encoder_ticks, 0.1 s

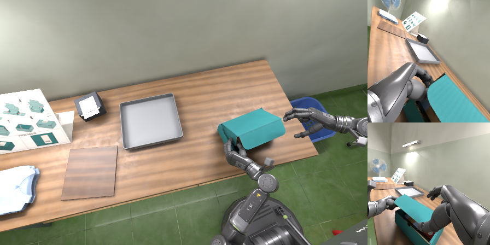R joints 113 65 -126 128 -28 -14 147, 445 -97 213, 20 69 -69, 80 30 52, 73, tips 15 2 124, 23 90 126, 7 91 126, -10 41 66, -21 39 59. L joints 24 23 -51 119 -37 -83 142, 510 108 105, 85 -38 -36, -41 -91 0, 1, tips 15 -38 124, 24 -55 125, 7 -54 124, -10 -43 56, -22 -42 51. Torso joints 258. Base. Camera 317 406 910, 41 -15 -90, -39 -92 -3
3335,2785,612,3508,1730,1889,3719,73,15,2,124,23,90,126,7,91,126,-10,41,66,-21,39,59,2318,2306,1473,3406,1625,1103,3664,1,15,-38,124,24,-55,125,7,-54,124,-10,-43,56,-22,-42,51,258,0,0,2048

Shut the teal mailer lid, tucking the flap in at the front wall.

3490,2630,492,3530,1991,1756,3593,73,15,3,124,23,91,126,7,91,126,-10,41,65,-21,39,59,2317,2308,1473,3404,1628,1107,3665,0,16,-44,122,23,-50,123,6,-54,124,-11,-42,56,-21,-41,51,259,0,0,2048
